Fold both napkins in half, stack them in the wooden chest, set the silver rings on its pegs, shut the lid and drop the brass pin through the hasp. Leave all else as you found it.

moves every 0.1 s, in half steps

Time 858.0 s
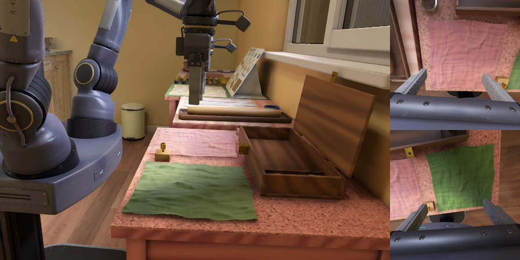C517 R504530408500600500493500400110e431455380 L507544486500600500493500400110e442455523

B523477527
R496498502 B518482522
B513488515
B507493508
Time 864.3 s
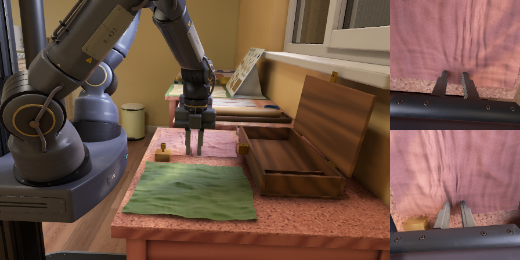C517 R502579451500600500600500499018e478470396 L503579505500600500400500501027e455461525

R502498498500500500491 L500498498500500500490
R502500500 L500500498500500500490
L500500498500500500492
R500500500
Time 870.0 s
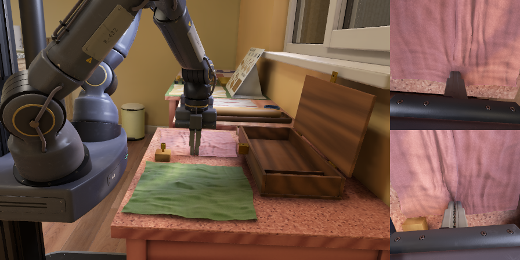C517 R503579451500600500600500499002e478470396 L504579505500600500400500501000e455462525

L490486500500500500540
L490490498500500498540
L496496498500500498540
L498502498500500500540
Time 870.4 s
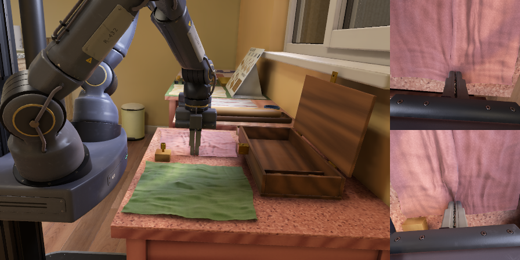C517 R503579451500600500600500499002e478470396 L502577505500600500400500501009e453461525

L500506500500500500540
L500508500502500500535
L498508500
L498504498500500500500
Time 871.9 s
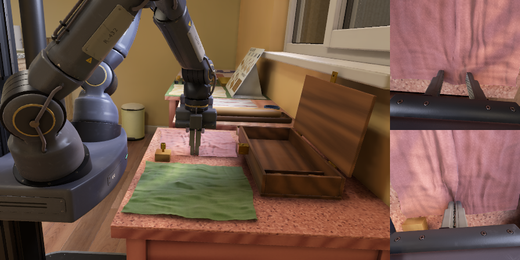C517 R503579451500600500600500499002e478470396 L503579505500600500400500501038e455462525

L500500498500500500490
L500500498500500500490
L500500498500500500490
L498500500500500500490
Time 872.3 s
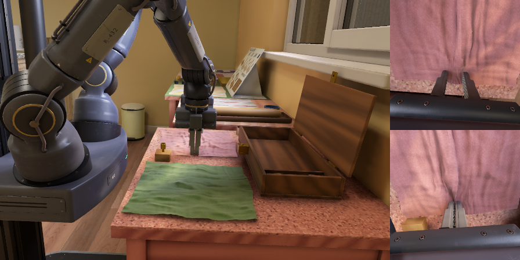C517 R503579451500600500600500499002e478470396 L504579504500600500400500501028e455462525

L498500500500500500490
L498500500500500500490
L498500498500500500491
L498500498500500500492
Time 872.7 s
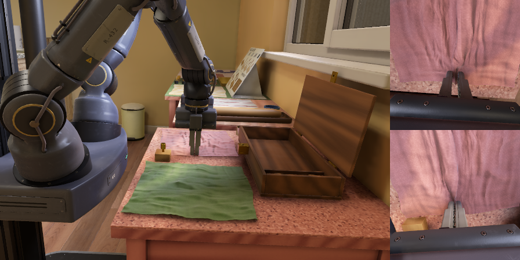C517 R503579451500600500600500499002e478470396 L504579505500600500400500501010e455462525

L498500498500500500495
hold
hold
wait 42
R494488498 L494488500
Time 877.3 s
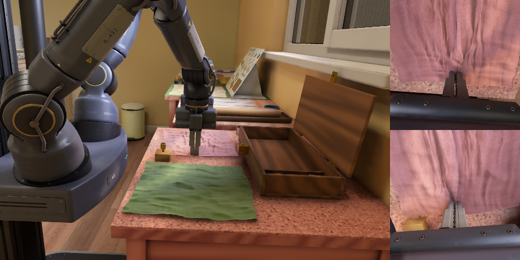C517 R503579451500600500600500499002e478470396 L504579504500600500400500501002e455462525

R490474498 L490472500
R482450500 L482450500
R476432500 L476432498
R472420500 L472420498
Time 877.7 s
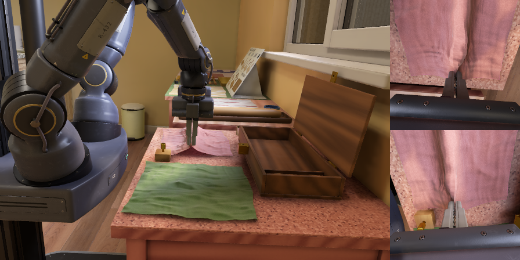C517 R500569451501600500600499499002e472465393 L501569505500600500400500501002e446458525

R472418500 L472418498
R474420500 L472418500
R474424498 L474424500
R478442498 L480442498
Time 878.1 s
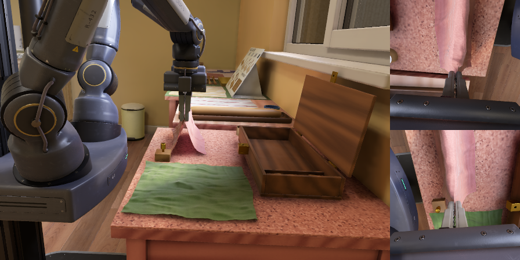C517 R494552451501600500600499498002e463460388 L495552505500600500400500501002e429455524

R486464500 L486464498
L494484500
R498494500 L498494500
hold
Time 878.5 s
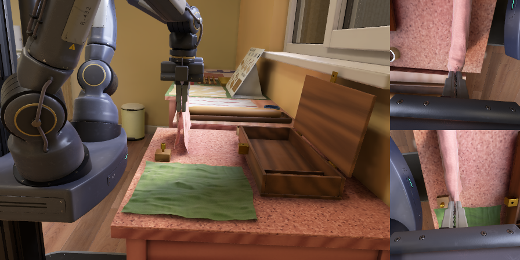C517 R493547451500600500600500499002e460459387 L493547505500600500400500501002e425454524

hold
hold
hold
R508510498 L506508498
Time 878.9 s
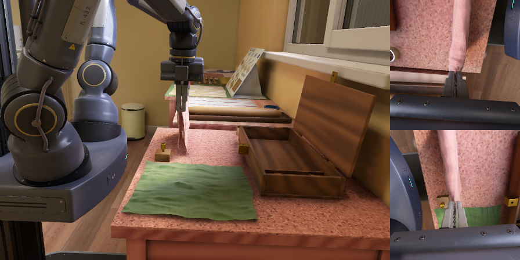C517 R493547451500600500600500498002e460458387 L493547505500600500400500501002e426454524

R518520498 L518520498
R536536498 L536536500
R548548498 L548548500
R554554498 L554554498
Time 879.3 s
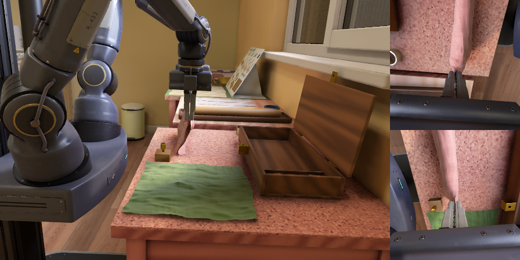C517 R500555451500600500600500498002e466462389 L500555505499600500400499501002e436456524

R554556498 L554556498
R554556498 L554554498
R554554498 L554552498
R548548498 L548548498
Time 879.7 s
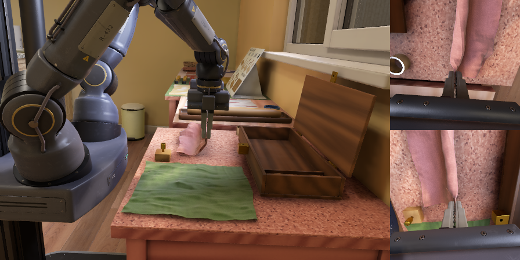C517 R512567451500600500600500498002e476469393 L513567504499600500400499501002e454461524

R542540498 L542540498
R538532498 L538532498
R534526498 L534526500
R528522500 L528522500
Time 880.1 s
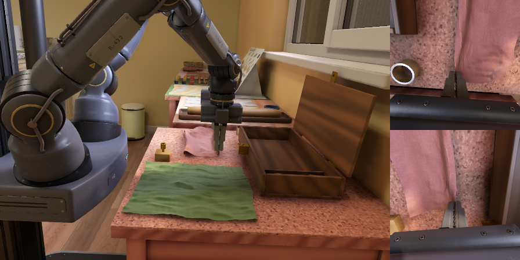C517 R521575451500600500600500499002e483475396 L521575504499600500400499501002e464466524

R522518500500500500513 L522516498500500498513
R512508498 L512508498
R504500498
L500498500
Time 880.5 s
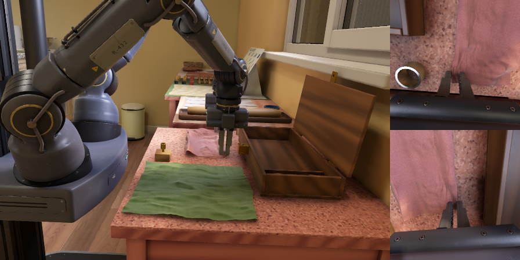C517 R524577451500600500600500499014e485477397 L525577504500600500400500501015e468468523

hold
hold
hold
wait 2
R500486500 L498486498
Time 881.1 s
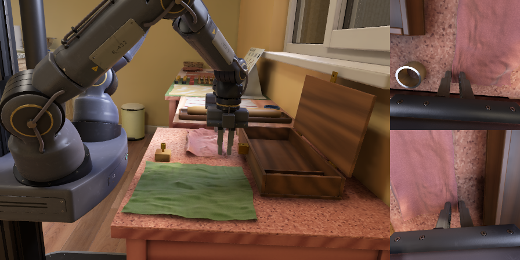C517 R524577451500600500600500499015e485477397 L525577504500600500400500501015e468468524

R500472498 L500470496
R500448492 L500448492
R498436480 L498434482
R486448454 L490448452500502500500
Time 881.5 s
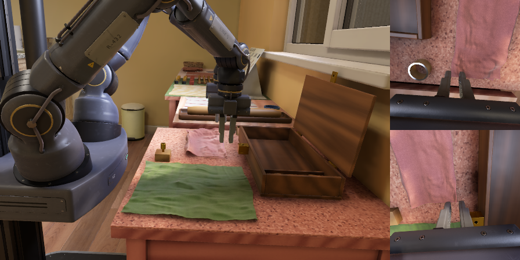C517 R524566448500600500600500499015e481473394 L525566502500600500400500501015e463465523

R476470424500502500531 L482470422500502500531
R470488402 L474486402500504500500
R466496396500504500500 L470494398
R464498394 L468500394500502500500
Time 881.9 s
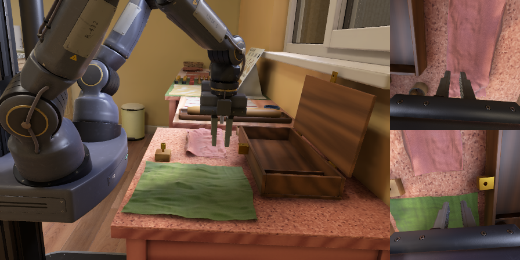C517 R518564428501600500600499496029e472466381 L520564481500600500400500503025e463463517

R464498396500502500500 L470500394500502500500
R464500394500502500500 L470500392500504500500
R464500396500504500500 L470498394
R464498394 L470498394500502500500
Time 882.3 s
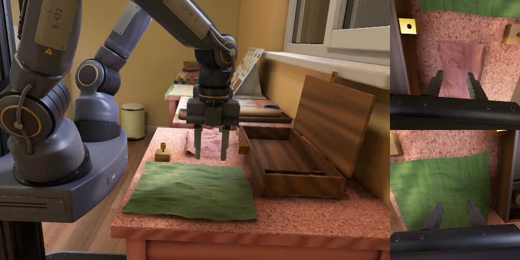C517 R511564405501600500600499494046e459462369 L513564458500600500400500505046e467463507

R466498398500502502500 L470498398500502500500
R466500396500502502500 L470500396498504500500
R466500396498504500500 L470500394498504500500
R468498404 L472500402
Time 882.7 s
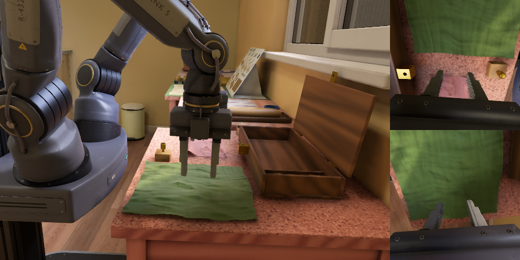C517 R504564383500600500600500492046e445459362 L507564436500600500400500508046e471464494

R470498416500502500500 L474498416500502500500
R478498438500502500500 L480498438
R486498464 L488498462
R494498484 L496498484
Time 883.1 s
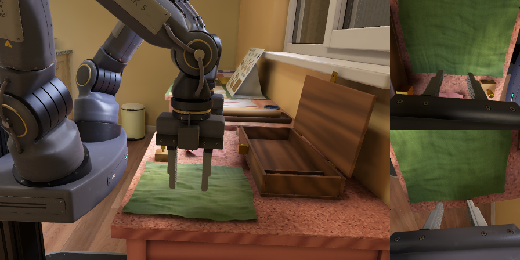C517 R500564371500600500600500492046e438458361 L504564424500600501400500508046e473466485

L498500498
hold
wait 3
R498498504 L498498504
R498498506
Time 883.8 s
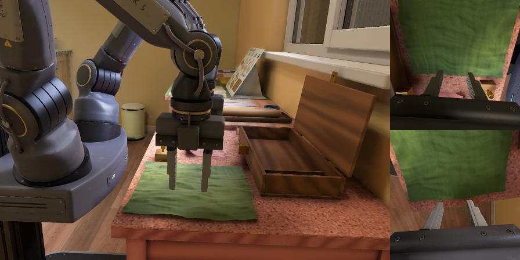C517 R500564371500600500600500491046e438458361 L504564424500600500400500508046e473466484

hold
L500500502
hold
hold
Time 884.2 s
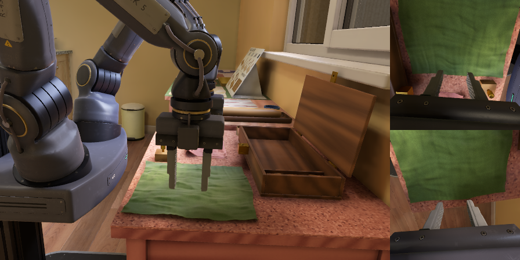C517 R500564371500600500600500491046e438458361 L504564424500600500400500508046e473466484

R498508504500498500500 L496508504
R498520506500496500500 L492520508500498500500
R500538510500494500500 L488538512500494500500
R500550514500492500500 L486550514500492500500
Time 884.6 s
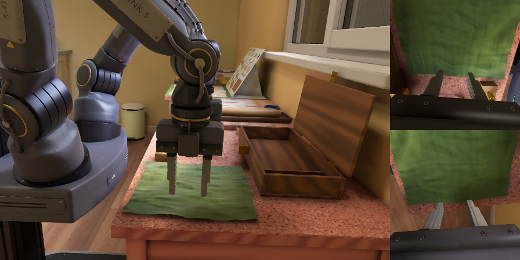C517 R500568372500600500600500494046e441459360 L503568425500600500400500506046e474467484

R500550514 L488550512500492500500
R500538510500496500500 L492540508
R500528506 L494530504
R498522502 L496522502
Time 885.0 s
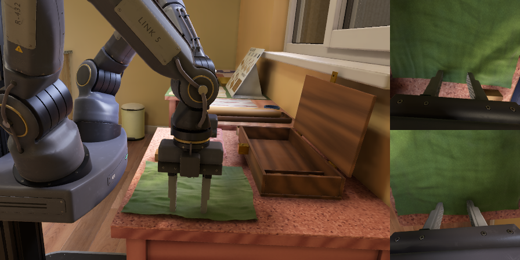C517 R500578374500600500600500498046e449462359 L501578427500600501400500503046e476469482

hold
L498502502
R498504502500500500500
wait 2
R498502500500500500493 L500502502500500500493
R500500500500500500490 L502500502500500500490
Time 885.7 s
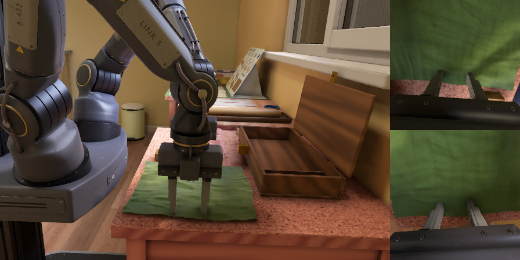C517 R500579374500600500600500498046e450462359 L501579427500600500400500503046e476469481

hold
R502500500500500500490 L502500502
R502500500500500500490 L502500502500500500490
R502500502500500500490 L502500502500500500490
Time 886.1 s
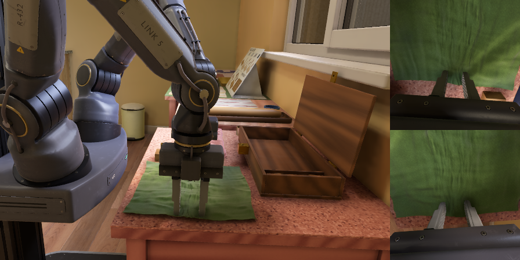C517 R501579374500600500600500498036e450462359 L502579427500600500400500503027e476470481

R502500502500500500490 L502500502500500500490
R502500500500500498490 L502500502500500500490
R502500500500500500490 L502500502500500500491
R500500500500500500490
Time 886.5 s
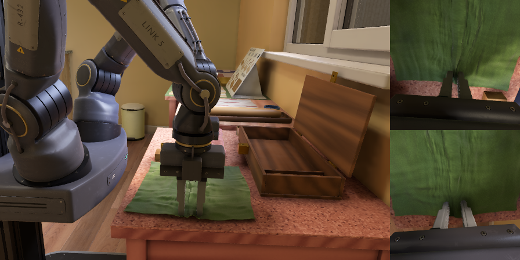C517 R501579374500600500600500498017e450462359 L503579427500600500400500503009e477470481

R502500502500500500490 L500500502500500500497
R498500502500500500492 L500500502500500500495
R498500502500500500494
hold
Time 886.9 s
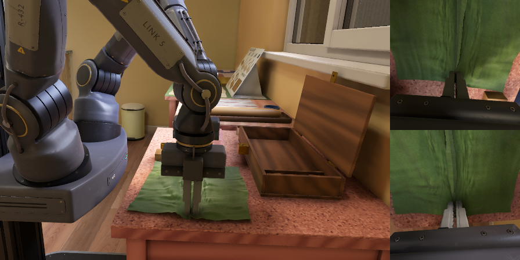C517 R502579374500600500600500498004e451462359 L503579427500600500400500503002e477470481

R498500500500500500495
hold
hold
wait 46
R498488500 L498488502500500498500
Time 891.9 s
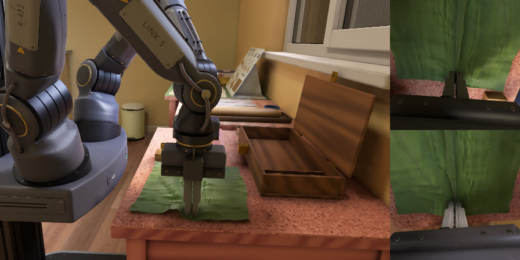C517 R502579374500600500600500498002e451462359 L503579427500600500400500503002e477470481

R498470500498500498500 L498472502500500496500
R498442500498500494500 L498442502500500494500
R496420502500500492500 L498420502500500492500
R496406502500500490500 L498406502500500490500
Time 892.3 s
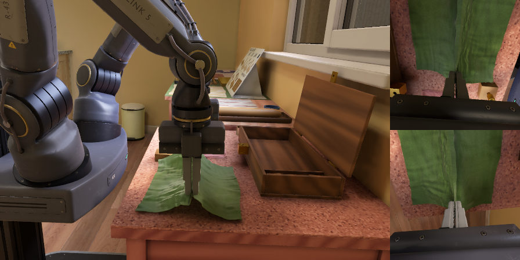C517 R501565374505600500600495498002e441458360 L503565427505600500400505503002e471465485

R498400500500500490500 L498400502500500490500
R500400502500500490500 L500400502500500492500
R504402504500500490500 L502402504500500490500
R518404512498500490500 L516404514500500488500
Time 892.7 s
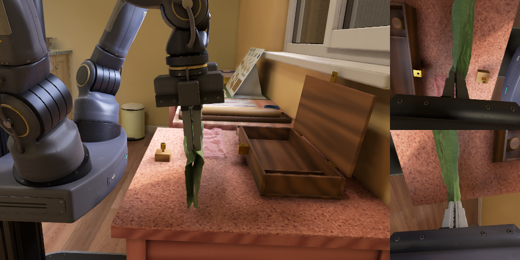C517 R502544375512599500599488498002e425455364 L503544427512599500401512503002e462459491

R534414524498500488500 L532414524500500488500
R556438538500500486500 L556436540500500488500
R572462548500500486500 L574462550500498486500
R582484554500500488500 L584484556500498486500
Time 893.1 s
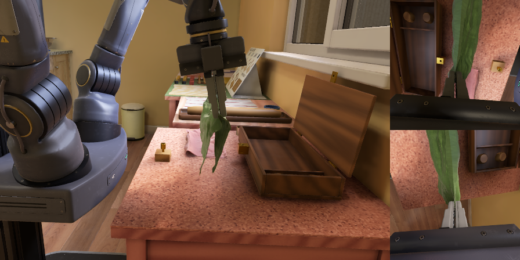C517 R515533383521598500598479498002e427455364 L516533436521598499402521502002e458457497

R586496556500500488500 L584496558500500488500
R586500558500500488500 L584500558500500488500
R586500558498500486500e584520502 L584502558500500488500
R584502556498500486500 L584500558500500488500
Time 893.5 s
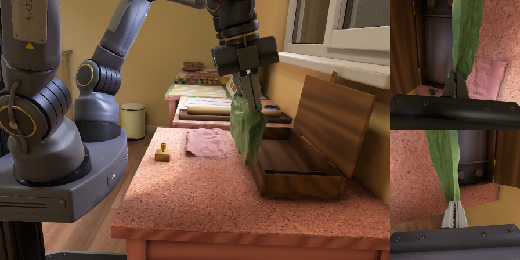C517 R534533395529596499596471498002e445458364 L535533448529596499404529502002e461459501

R584502554500500488500 L582500556500500488500
R584502556500500488500 L582500556500500488500
R586502556500500488500 L584500556500500488500
R584500554500500488500 L582500556500500488500
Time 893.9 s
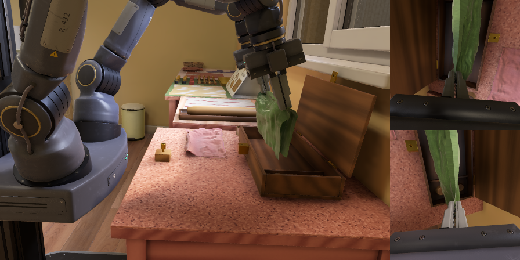C517 R552533407537593500593463498002e461463369 L553533460537593499407537502002e467462503

R586500556500500486500 L584500558500500488500
R584502554498500486500 L582500554500500488500
R582504552498500488500 L582500554500498488500
R572512546500500490500 L572510548500498490500
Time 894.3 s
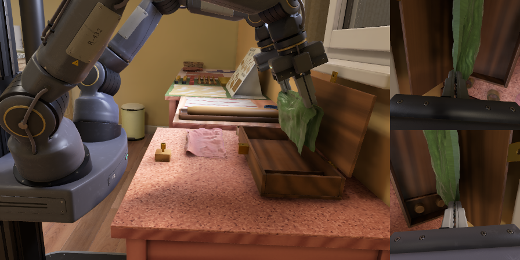C517 R570534419544590499590456498002e476470378 L572534471544590499410544501002e474467505

R558524536500500490500 L556522538502500492500
R532528520 L530528520
R510528506 L510526508500500496500
R500516500 L500516502
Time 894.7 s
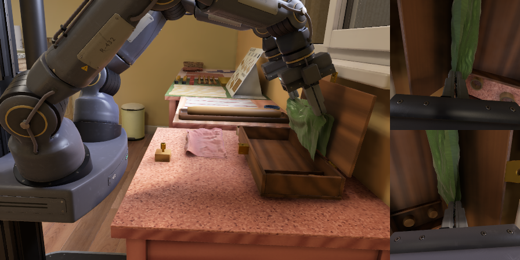C517 R576540423547588499588453498002e482475383 L578540475547588499412547502002e479471506

hold
hold
hold
hold
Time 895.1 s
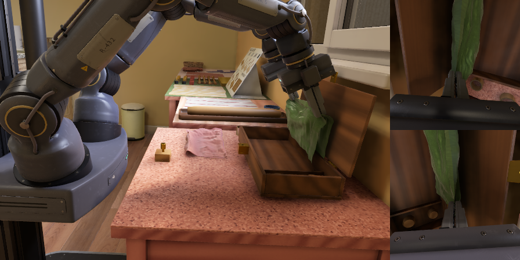C517 R576540423547588499588453498002e482475383 L578540475547588499412547502002e479471506

hold
R496500496 L496498498
hold
R498498496
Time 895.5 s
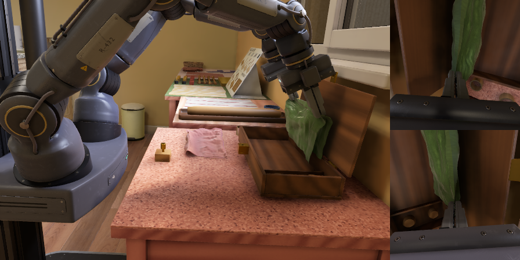C517 R576540422547588499588453498002e482475383 L577540475547588499412547502002e479471506

L498498500
hold
hold
hold
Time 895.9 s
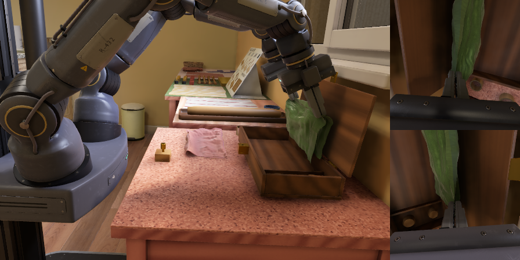C517 R576540422547588499588453498002e482475383 L577540475547588499412547502002e479471506

R498510500500500502500 L498510500500500502500
R494524500500500504500 L494524500500500506500
R484540500500500510500 L484540502502500510500
R472550500500500516500 L472550502502500514500
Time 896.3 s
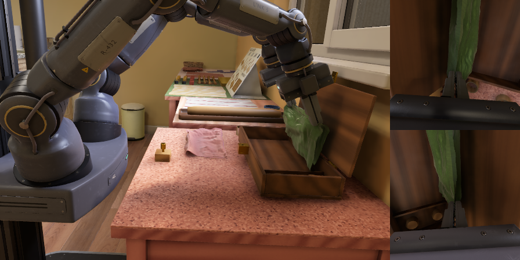C517 R574546422542591499591458498002e483476383 L575546475542591499409542502002e480473506

R460554500500500520500 L460554502500500518500
R450554502500500522500 L450554502500500522500
R446548500500500522500 L446550502500498522500
R446548500500500522500 L446548500500500522500
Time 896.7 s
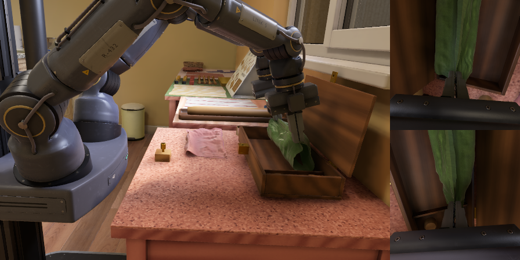C517 R564558423527596500596473498002e485478382 L565558475528596499404528501002e482474507

R448548500500500522500 L448548500502500522500
R448548500500500522500 L448550502502500524500
R452544500500500520500 L452544502500500520500
R456538500500500516500 L456538502500500518500
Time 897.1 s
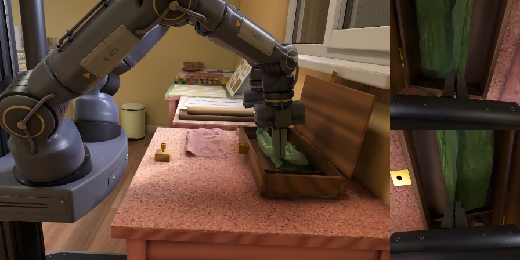C517 R554568423512599500599488498002e487480381 L555568476512599500401512502002e483476507

R462532500500500514500 L462532500500500514500
R470526500500500512500 L468526500500500510500
R472522500500500510500 L474520502500500508500
R478516500500500506513 L480516502502500506513
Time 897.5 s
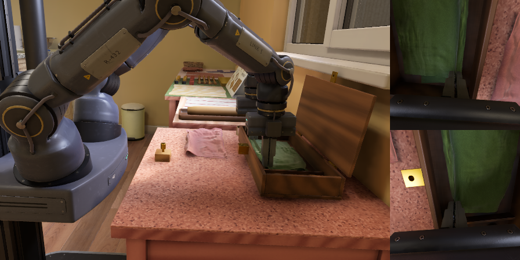C517 R548574423504600500600496498002e488482380 L549574476505600500400505502002e484477508

R488508500 L488508500502500504500
L494500500500500502500
R498498500
R498496500
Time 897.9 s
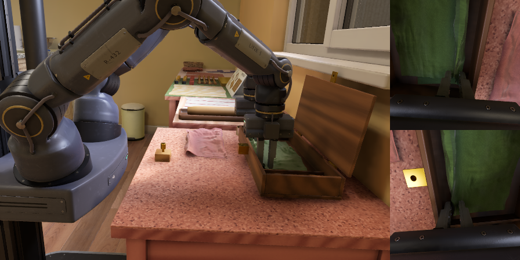C517 R547575423504600500600496498015e488482380 L548574476503600500400503502015e485478508

hold
hold
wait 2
R498488500 L498486500
R498474500 L498472500
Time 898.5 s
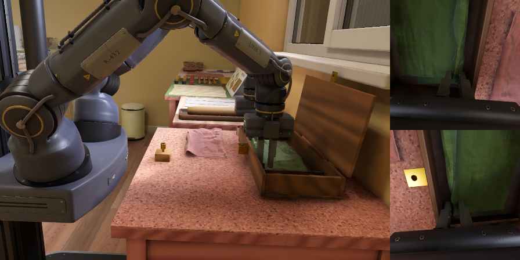C517 R547574423504600500600496498015e488482380 L548574476503600500400503502015e484477508

R500450500 L500450498
R500434502 L500434500
R492432512 L492432510
R480442524500500502511 L480444526500500500511
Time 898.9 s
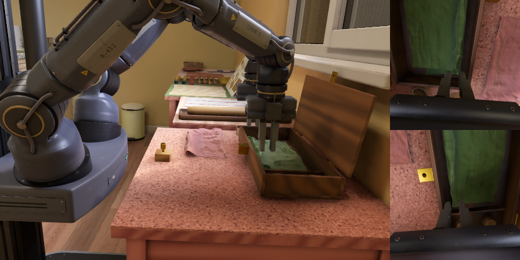C517 R547562424504600500600496498015e484477380 L548562476504600500400504502015e480473509

R462466546e490488512 L462468548500500502500
R446492564500500502500 L444492566
R434506574500500504500 L434504578500500504500
R434506576 L434506578
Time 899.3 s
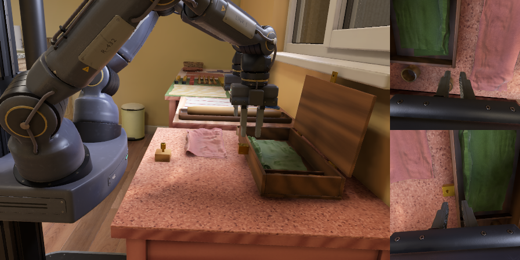C517 R536558436502600500600498498026e482474384 L537558489502600500400502502025e470467517

R438508572500500502500 L440508574
R446506562500500502500 L446506564500498502500
R460504544 L460504546
R476502526 L476500526502500502500
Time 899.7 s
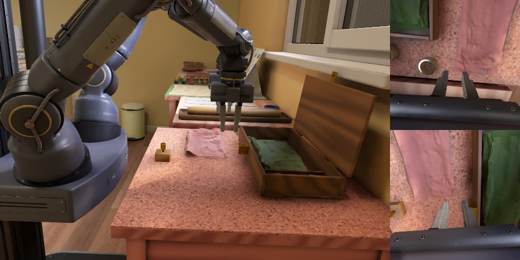C517 R525560449501600500600499498026e481473391 L526560503501600499400501501026e460463523

R490500510 L488500510
R496500502
hold
R498498498500500502500
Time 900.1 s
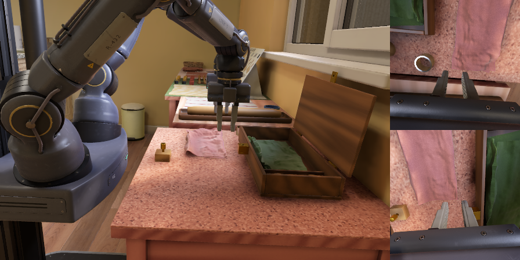C517 R524560451501600500600499498026e481473392 L525560504500600500400500502026e459463523

hold
hold
R500512500 L500510498
R500528500 L500528496
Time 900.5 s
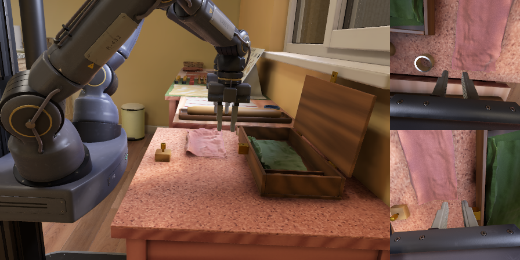C517 R524561451500600500600500498026e481473392 L525561504500600500400500502026e459463523

R500550498 L500550492
R498566498 L500566490500502500500
R498562500 L502562492
R498548500 L500548496
